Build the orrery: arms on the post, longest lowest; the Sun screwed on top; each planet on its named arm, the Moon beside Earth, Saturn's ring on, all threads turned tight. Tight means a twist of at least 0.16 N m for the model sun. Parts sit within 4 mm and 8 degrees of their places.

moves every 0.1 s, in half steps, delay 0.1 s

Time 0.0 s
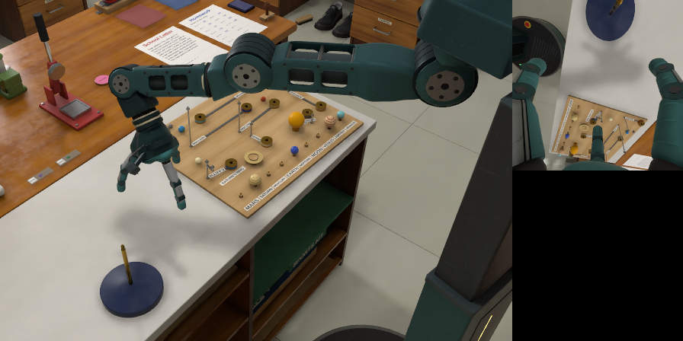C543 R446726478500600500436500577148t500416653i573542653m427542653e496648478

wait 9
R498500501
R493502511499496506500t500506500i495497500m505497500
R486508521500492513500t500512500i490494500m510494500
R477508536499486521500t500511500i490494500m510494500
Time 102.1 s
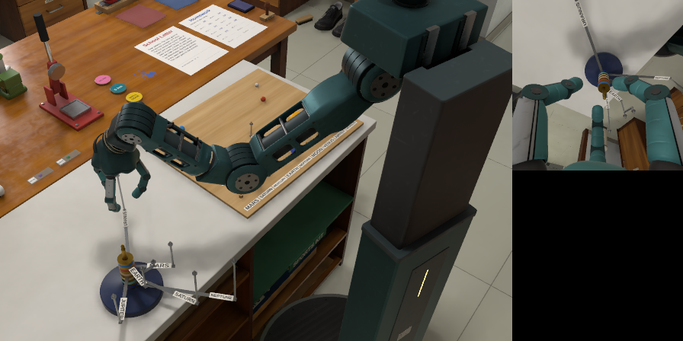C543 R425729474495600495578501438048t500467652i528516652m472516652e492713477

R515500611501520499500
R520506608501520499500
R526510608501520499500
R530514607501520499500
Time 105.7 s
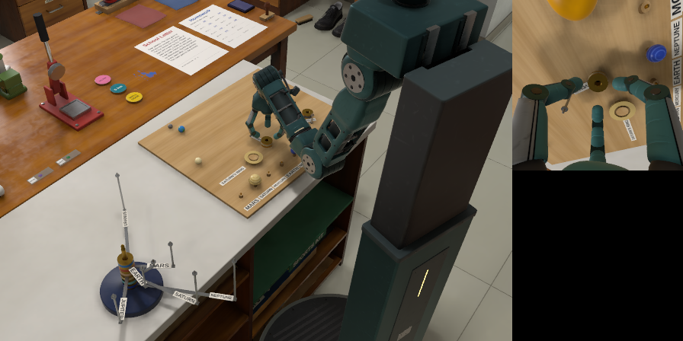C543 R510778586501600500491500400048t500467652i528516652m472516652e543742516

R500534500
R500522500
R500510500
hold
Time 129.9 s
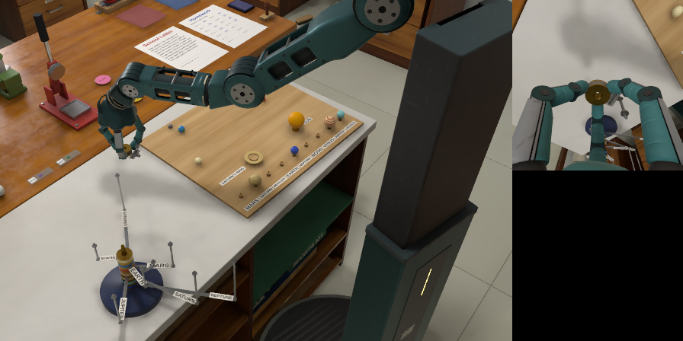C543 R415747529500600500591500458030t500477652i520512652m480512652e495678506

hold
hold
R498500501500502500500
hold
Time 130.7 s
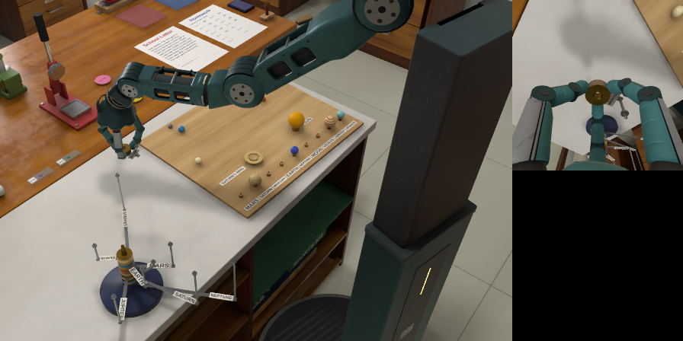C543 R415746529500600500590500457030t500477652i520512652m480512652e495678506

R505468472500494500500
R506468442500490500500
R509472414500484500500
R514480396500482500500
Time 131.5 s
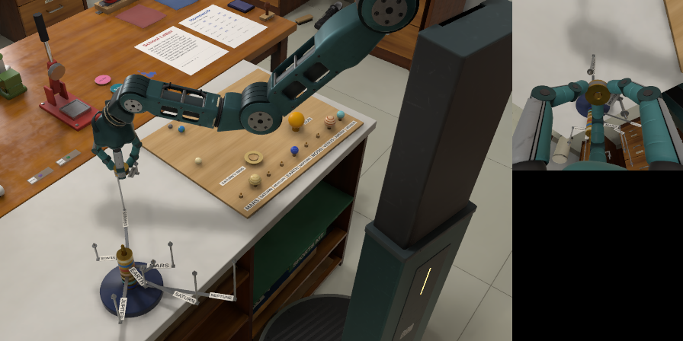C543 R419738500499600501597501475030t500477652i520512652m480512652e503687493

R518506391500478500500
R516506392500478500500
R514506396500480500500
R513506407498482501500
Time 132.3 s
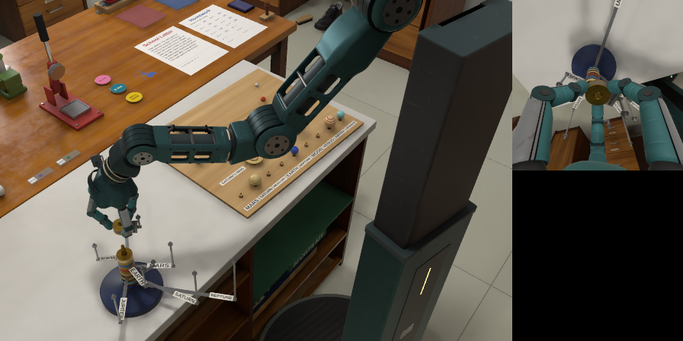C543 R426741458500600500600500504030t500477652i520512652m480512652e507689477

R504502473498494501500
hold
R503500497
hold
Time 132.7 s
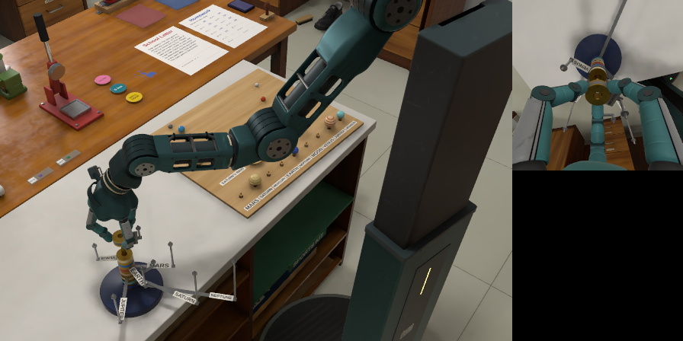C543 R427742452499600500600501509030t500477652i520512652m480512652e507689475

hold
R498508501
R498520501500500497500
R498528501
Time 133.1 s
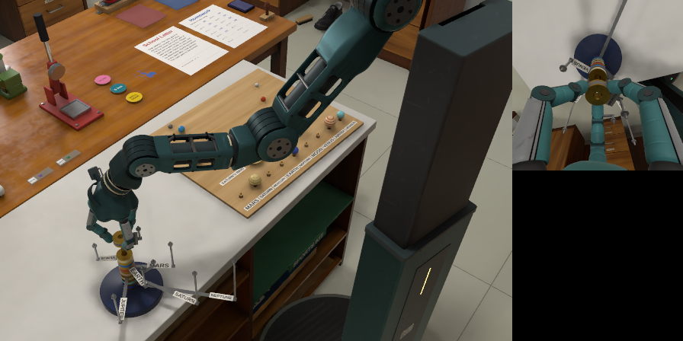C543 R426743452499600500600501509030t500477652i520512652m480512652e507689475

R500532500500500500500
R500532500
R500530500
R500520500
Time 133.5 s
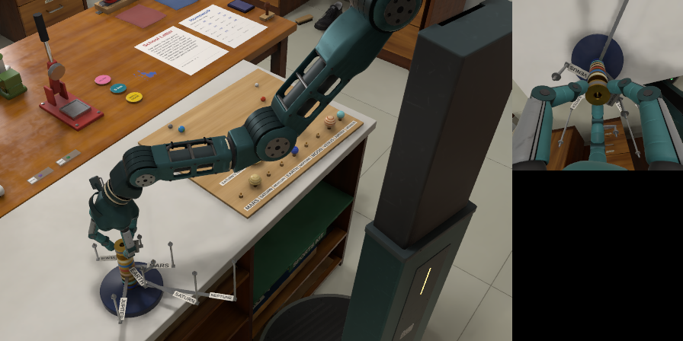C543 R426750452500600500600500509030t500477652i520512652m480512652e506688475

R501514502
R501508502
hold
hold
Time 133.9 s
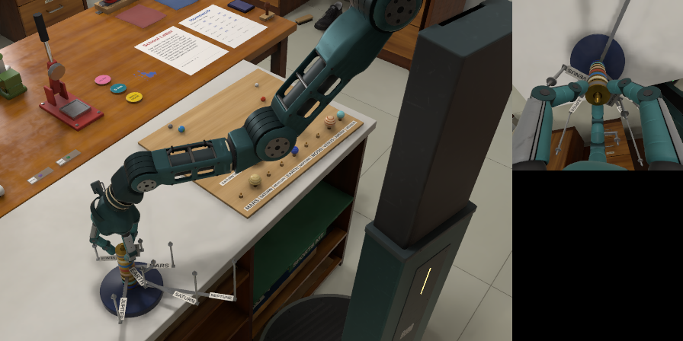C543 R426753452500600500600500509030t500477652i520512652m480512652e506688474

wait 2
Rt500511495i484492492m515492493
Rt500504499i495497498m505497498
Rt500499500i501500500m499500500
Rt500499500
Rt500498500i501501500m499501500
Ri502501500m499501500
Rt500495500i505503500m495503500
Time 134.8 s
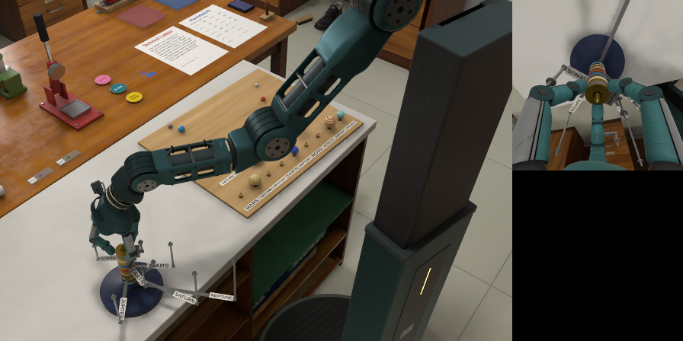C543 R426753452500600500600500509035t500474652i522513652m478513652e506688475

R500500500t500494500i505503500m495503500
hold
Ri502501500
hold
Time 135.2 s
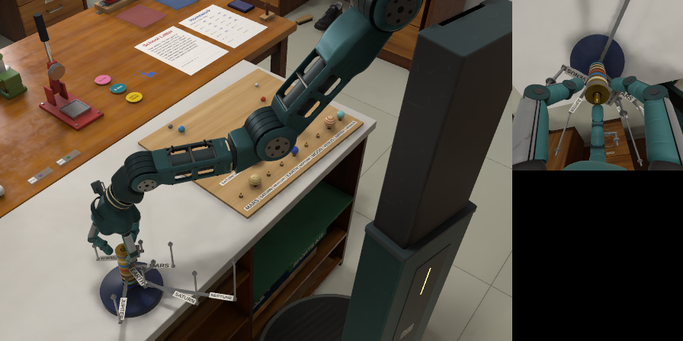C543 R426753452500600500600500509046t500468652i527516652m473516652e506688475

hold
R500480500t500495500i505503500m495503500
R501458502t500490500i509505500m491505500
R509438516500504500500
R517430538500508500500
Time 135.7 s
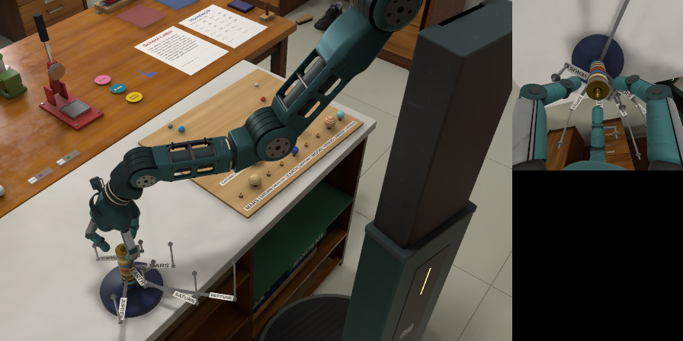C543 R426748452500600500600500509057t500463652i531518652m469518653e507688475

R529438562500512500500
R540456581502516499500
R548472593502518499500
R550482596500518497500
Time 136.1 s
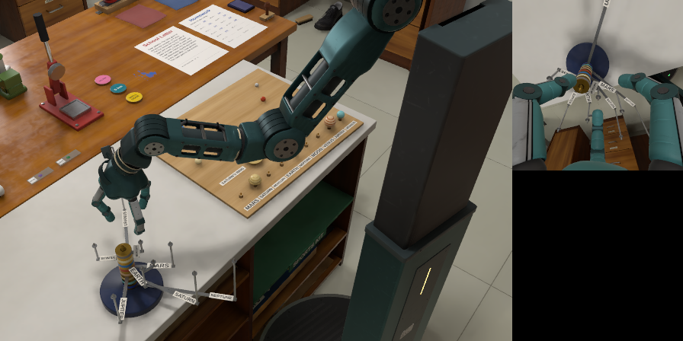C543 R432736464499600500600501500067t500458652i536521652m464521653e513693480

R553486594500520497500
R555490590502522499500
R559494589502522499500
R562496589500524500500
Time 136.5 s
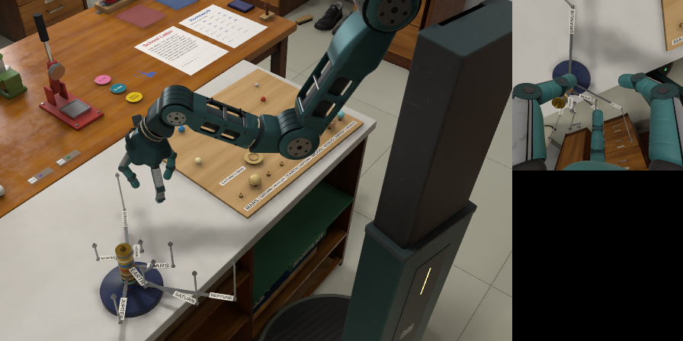C543 R443732484500600500599500485067t500458652i536521652m464521653e522699488

R564496588500524500500
R567500585502524499500
R567502582502526499500
R568504581502528499500
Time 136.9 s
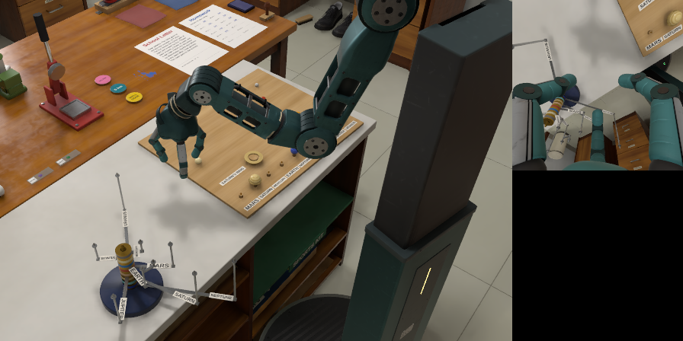C543 R457731503499600500595501468067t500458652i536521652m464521653e534703493

R570506580502530499500
R570510580502532499500
R571512581502532499500
R570514580502532499500
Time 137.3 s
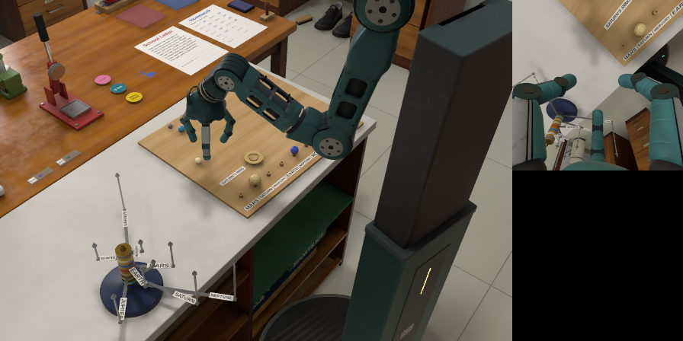C543 R473733521499600500585501447067t500458652i536521652m464521653e544705495

R568516581502534499500
R567520582502536499500
R564522582500536500500
R563524583500536500500
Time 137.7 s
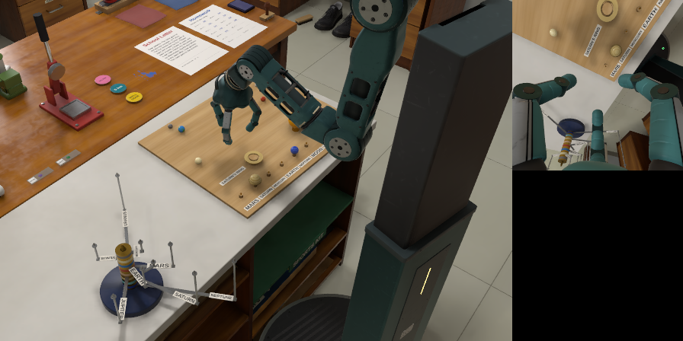C543 R488736539499600500569500427067t500458652i536521652m464521653e551706495

R560526586502534499500
R557528586502534499500
R555528587502532499500
R555530587502532499500
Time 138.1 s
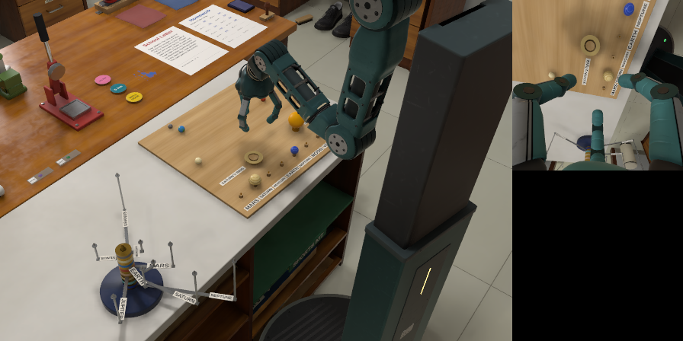C543 R501742557499600499547500412067t500458652i536521652m464521652e552706496

R555530587502530499500
R555532587502528499500
R555534587502526499500
R555534584502526499500
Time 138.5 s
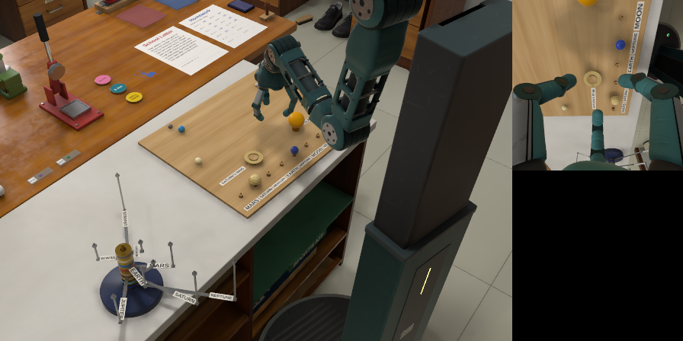C543 R513749576500600499526499404067t500458652i536521652m464521653e550705503

R556536578503524500500
R555538574503520500500
R549540564502518499500
R542538553502514499500
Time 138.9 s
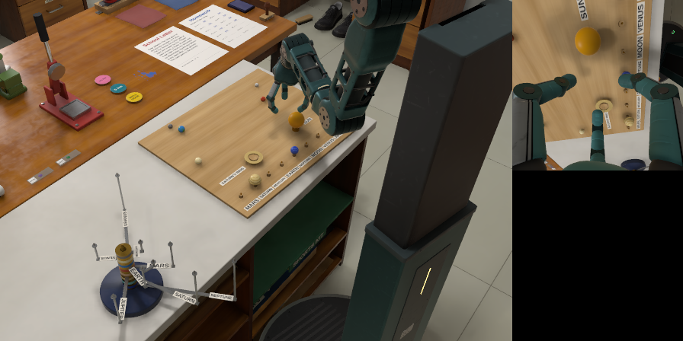C543 R526757593499600499509499400067t500458652i536521652m464521652e549703513

R534536540502510499500
R523534527502508499500
R511528517
R505522506
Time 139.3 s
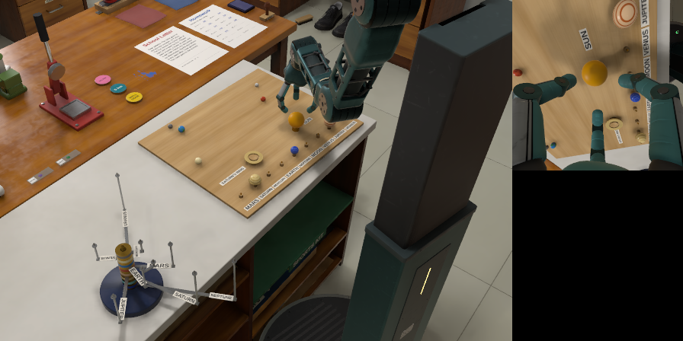C543 R533765602500600499500499400067t500458652i536521652m464521652e549701521

R503512503
hold
hold
hold
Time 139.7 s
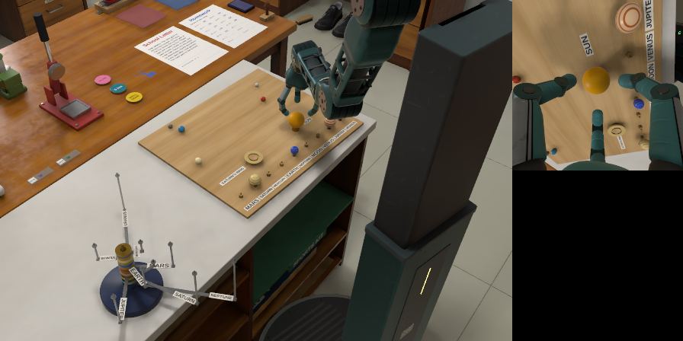C543 R534768603500600500499500400067t500458652i536521652m464521652e549700522

R498516501
R497534503
R497542503
R497542500
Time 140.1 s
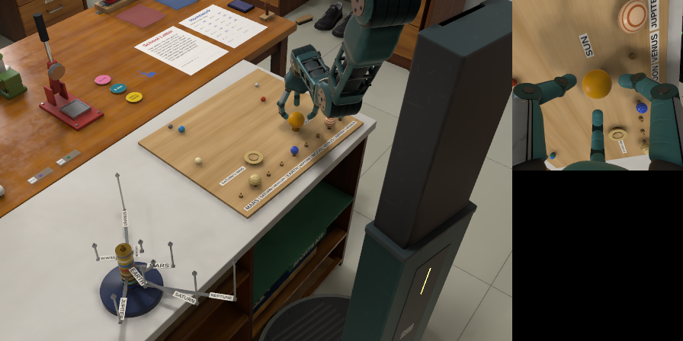C543 R534773603500600500500500400067t500458652i536521652m464521652e549700523

R498534501
R500522500
R500510500
hold
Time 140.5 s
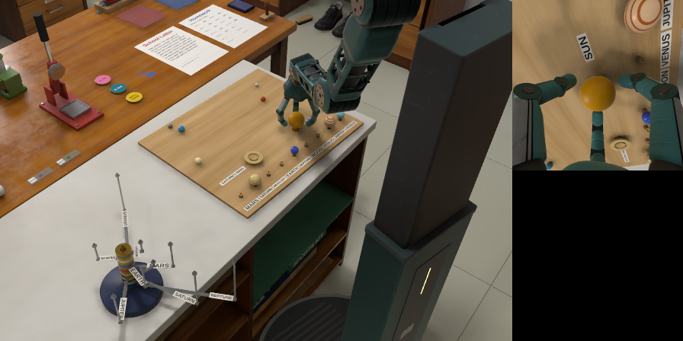C543 R534779603500600500500500400067t500458652i536521652m464521652e548699526

R500500500
hold
Rt500503500i498499500m502499500
Rt500508500i493496500m507496500
Rt500512500i490494500m510494500
Rt500502500i497498500m503498500
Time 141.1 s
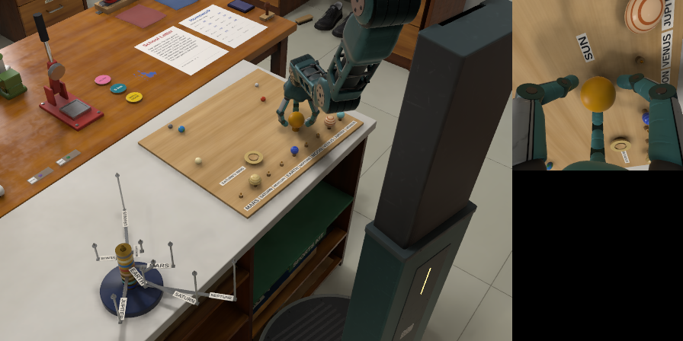C543 R534779604500600500500500400058t500463652i532519652m467519653e548699526

Rt500506499i492495498m509495498
Rt500504500i499500500m501500500
Rt500506498i494496498m506496498
Rt500509497i488493496m512493496
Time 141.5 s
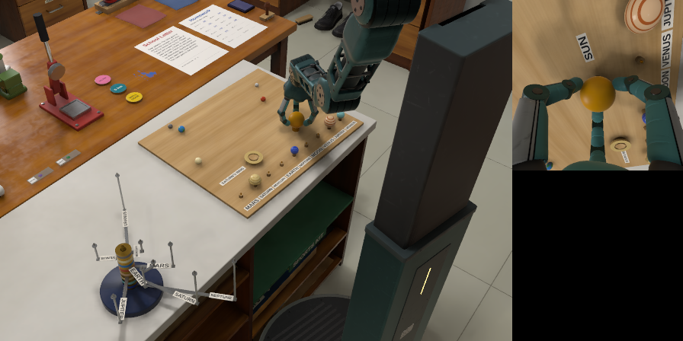C543 R534779604500600500500500400048t500469652i528516652m472516652e548699526

Rt500513495i482490493m518490493
hold
Ri484491494
hold
Rm516491493
R499496498
R497480497
R494458492
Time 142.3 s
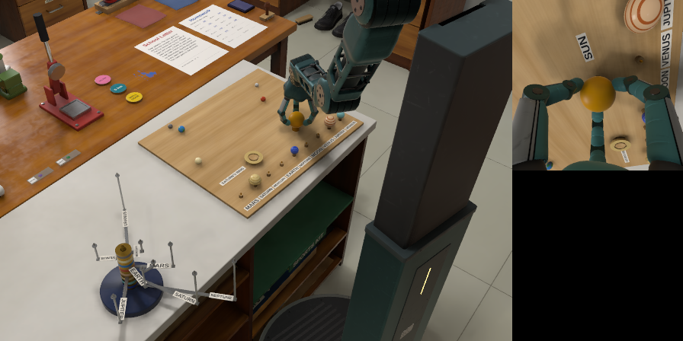C543 R533779603500600500499500400046t500469652i527516652m473516652e548699525

R481436477500494500500
R468422462500490500500
R456424445500486500500
R446432433500482500500
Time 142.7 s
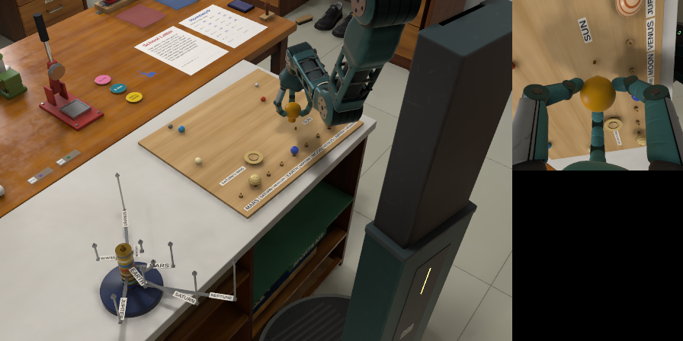C543 R528764598500600501504501400046t500469652i527516652m473516652e549702518

R442442426500480500500
R441448421500478500500
R440454417497476500500
R440460414497474500500
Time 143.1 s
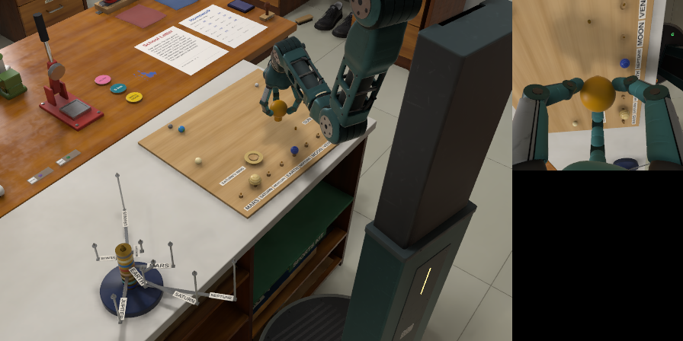C543 R516752581500600501520501402046t500469652i527516652m473516652e549705506

R442464413498472501500
R441468411498470501500
R441470411497470500500t500512496i483491493m516492493
R439472410499468498500i483491493m516492493
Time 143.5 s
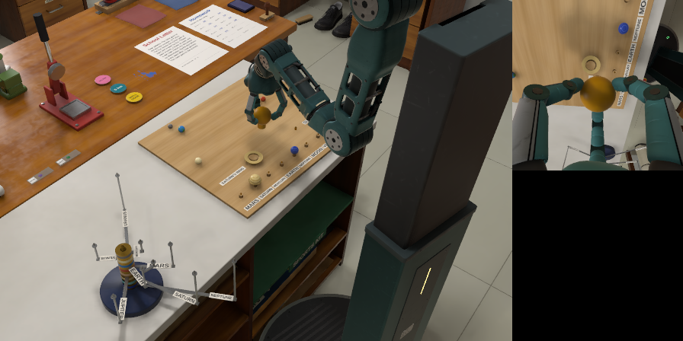C543 R503744562500600501540501408046t500469652i527516652m473516652e551706498

R438476411500466500500i483492493m516492493
R435480411498464501500i483492493m516492494
R432482411498464501500i483492493m516492494
R431482412498464501500i483492494m516492494
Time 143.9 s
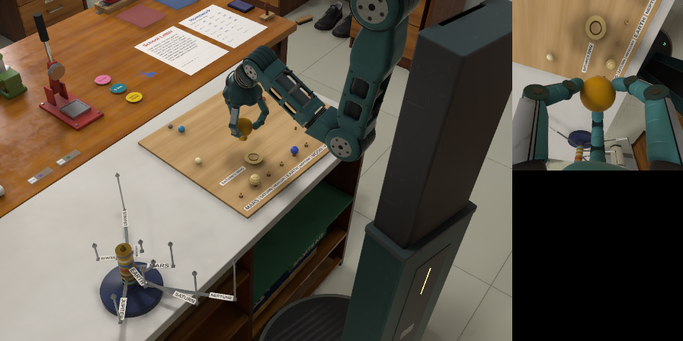C543 R490739543500600501562501422046t500469652i527516652m473516652e552706495

R428486415497464500500i483492494m516492494
R426490416497466500500i483492494m516492494
R425492417498468501500i483492493m516492494
R425492417498468501500i483492493m516492494
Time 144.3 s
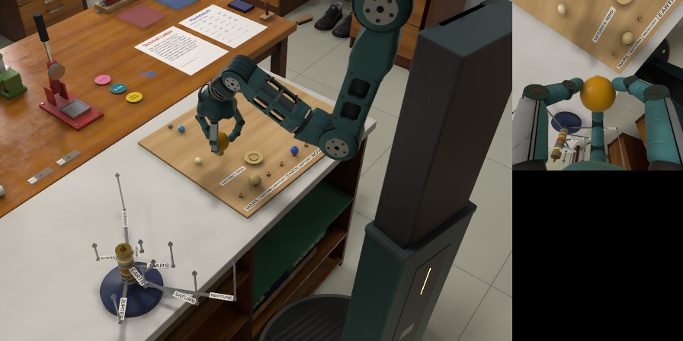C543 R475736524501600501580500440046t500469652i527516652m473516652e547706495

R425492417498470501500i483492493m517492494
R426494416498470501500i483492493m517493494
R429496416498472501500i483492493m517493493
R430496415498474501500i483492493m517493493
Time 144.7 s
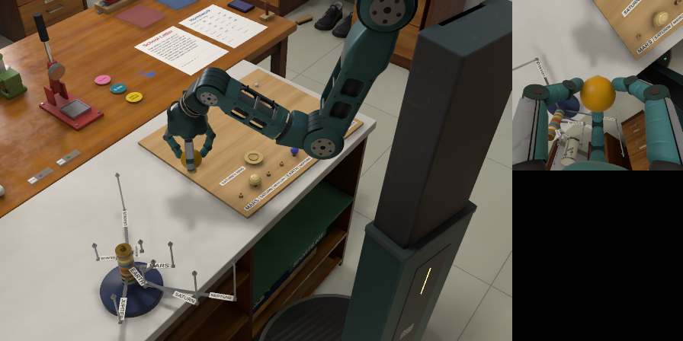C543 R459735506500600501592500460046t500469652i527516652m473516652e537704494

R434498412500476500500i483492493m517493493
R435498411500478500500i483492493m517493494
R437498410498478501500i483492493m517493494
R440498407498478501500i483492493m517493494
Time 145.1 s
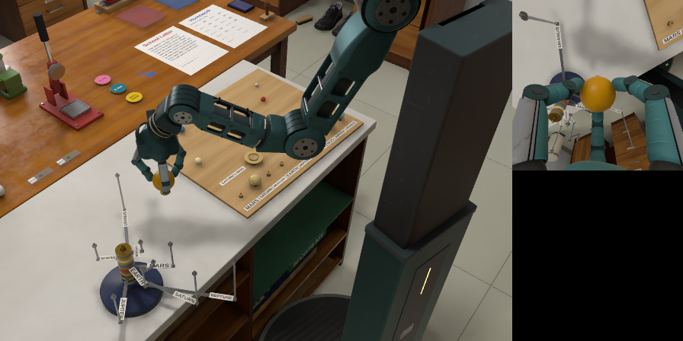C543 R444735487500600501597500477046t500469652i527516652m473516652e525700489

R444500406498480501500i483492493m517493493
R449500409498482501500i483492493m517493493
R456500417498484501500i483492493m517493493
R464500426498486501500i483492493m517493494
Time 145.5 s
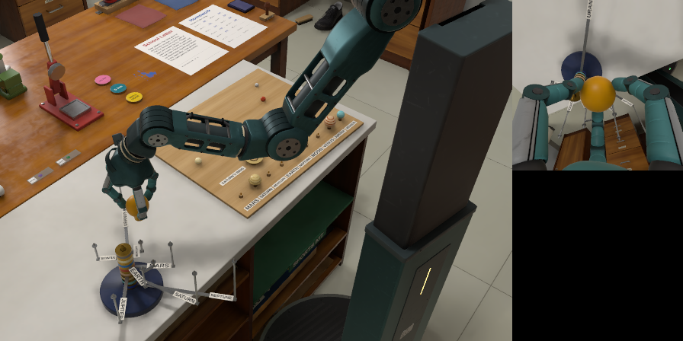C543 R433735467500600501600500491046t500469652i527516652m473516652e513694481

R472500440498488501500i483492493m517493494
R477498451498490501500i483492493m517493494
R483498465500494500500i483492493m517493493
R489498475500496500500i483492493m517493493
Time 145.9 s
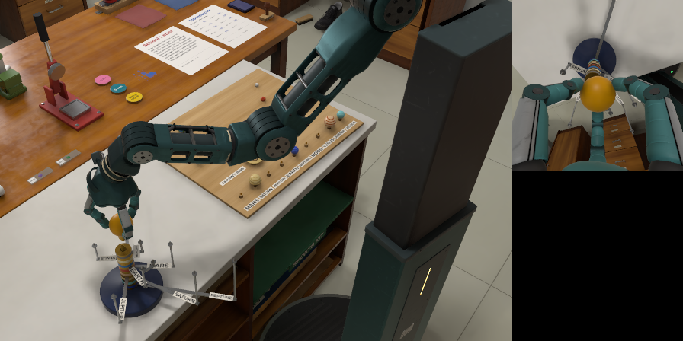C543 R426735454500600501600500500046t500469652i527516652m473516652e507688475

R495500488i483492493m517493493
Ri483492493m517493494
Ri483492493m517493494
Ri483492493m517493494
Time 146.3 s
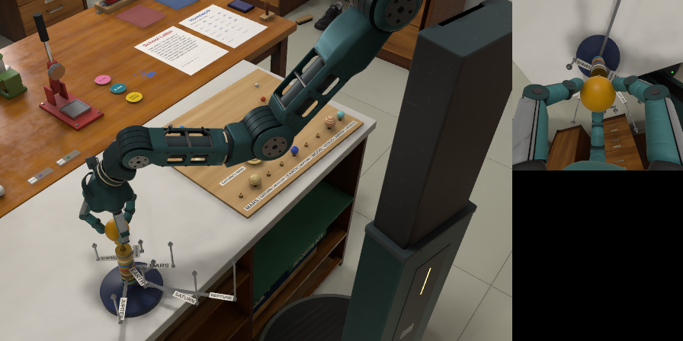C543 R425735452500600501600500501046t500469652i527516652m473516652e505686473

Ri483492493m517493494
Ri483493493m517493493
R503502500i483493493m517493493
R506510500498500501500i483493493m517493493
R506516498i483493493m517494494
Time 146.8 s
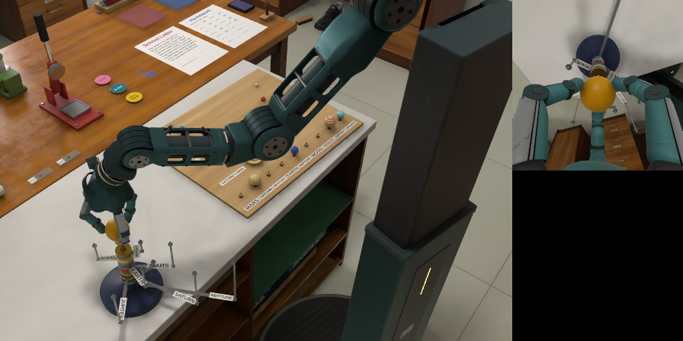C543 R426736452500600501600500501046t500469652i527516652m473516652e505687473

R504516499i483493493m517494494
R502516499i483493493m517494494
R500516500i483493493m517494494
R500510500i483493493m517494494
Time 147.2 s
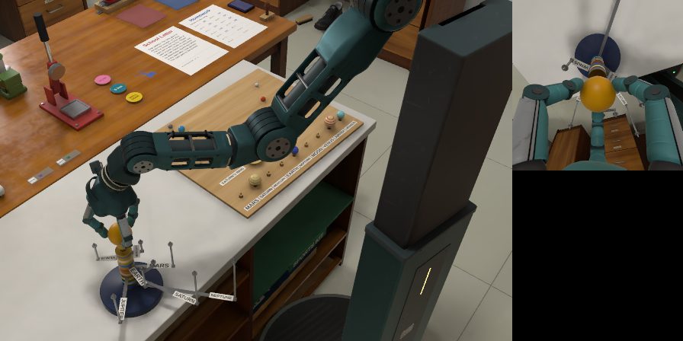C543 R426739452500600500600500501046t500469652i527516652m473516652e506688474

Ri483493493m517494494
Ri483493494m517494494
Ri483493494m517494494
Ri483493494m517494494
R501502502500508500500i483493494m517494494
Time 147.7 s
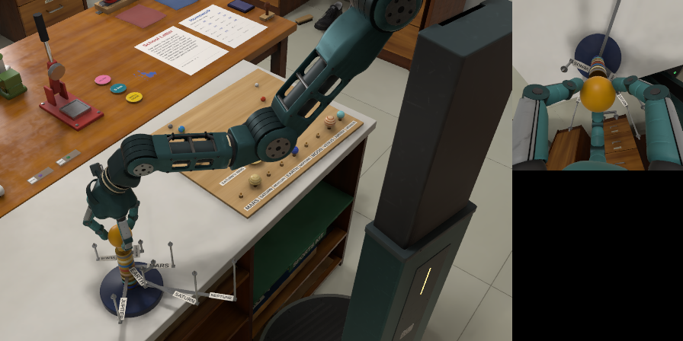C543 R426740452499600500600501501046t500469652i527516652m473516652e506688474

R501502502500522500500i483493494m517494494
R501502502500538500500i483493494m517494494
R501502502500556500500i483493494m517494494
R501502502502570499500i483493494m517494494
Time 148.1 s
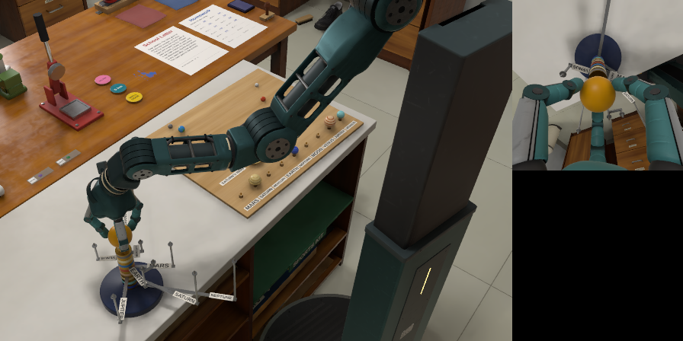C543 R426740452499600500598501480046t500469652i527516652m473516652e506687472

R500502500502576499500i483493494m517494494
R501502502500576500500i483493494m517494494
R501502502500576500500i483493494m517494494
R501502502502570499500i483493494m518494494
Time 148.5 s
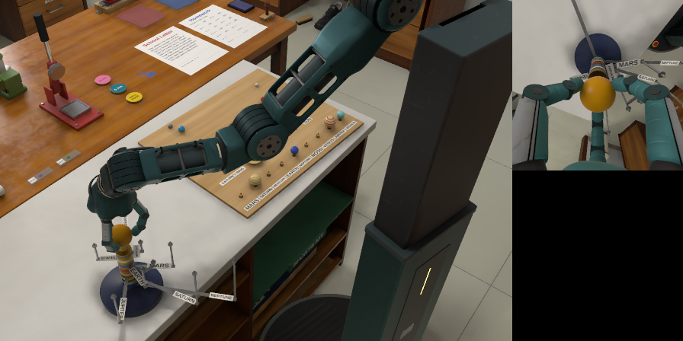C543 R426740452499600500573500431046t500469652i527516652m473516652e501681467

R501502502502562499500i483493494m518494494
R500502500500554500500i483493494m518494494
R498502501500544500500i483493494m518494494
R500502503500528500500i482493494m518494494
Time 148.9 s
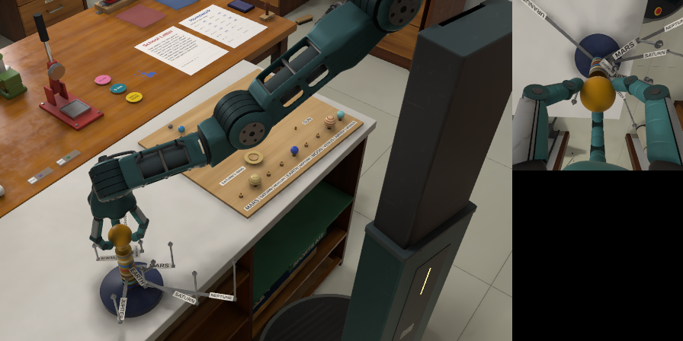C543 R426740452500600501536501407046t500469652i527516652m473516652e492669462

R501502502499512498500i482493494m518494494
Ri482493493m518494493
R501502502500500500500i482493493m518494493
Ri482493493m518494493
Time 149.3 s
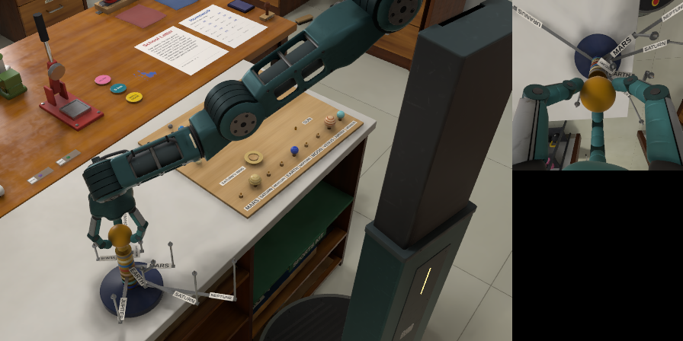C543 R426740452500600500528500404046t500469652i527516652m473516652e488663461

Ri482493494m518494494
Ri482494494m518494494
R500500500500500500500i482494494m518494494
Ri482494493m518494493
Ri482494493m518494493
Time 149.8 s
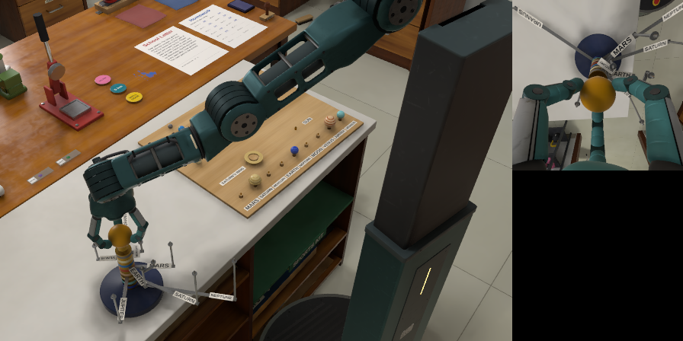C543 R426740452500600501527501404046t500469652i527516652m473516652e489663461

Rt500511496i482494493m518494493
Ri482494494m518494494
Ri482494494m518494494
Ri482494494m518494494
Ri482494493m518494493
Rt500508498i487495496m513496496
Rt500502499i496499499m504499499
R500502503500496500500t500499500i501500500m499500500
R500502503497484500500t500499500i501501500m499501500
R500502503495470497500t500498500i501501500m499501500
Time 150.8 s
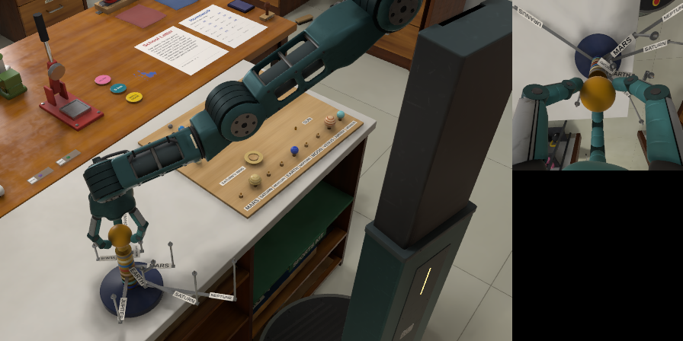C543 R426740452500600501529501404048t500468652i528516652m472516652e489663461

R501500502490450495500t500497500i501501500m498501500
R500498503489432493500t500496500i503502500m497501500
R500496503489416491500i502501500
R497494500488406486500
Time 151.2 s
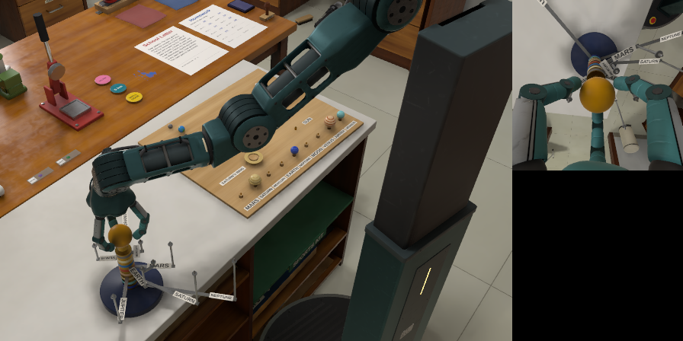C543 R426740452504600495560494420054t500465652i530517652m470518652e495675466

R497494500490402485500i501501500
R497496500493406485500t500499500
R497496500495420488500m499500500
R497496500498442491500
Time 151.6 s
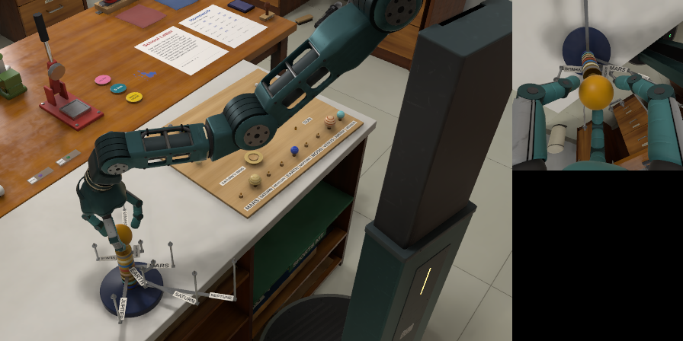C543 R426739452519598496596481478057t500463652i532518652m468518652e495677471

R498498501500470494500
R500498500500490497500
hold
hold
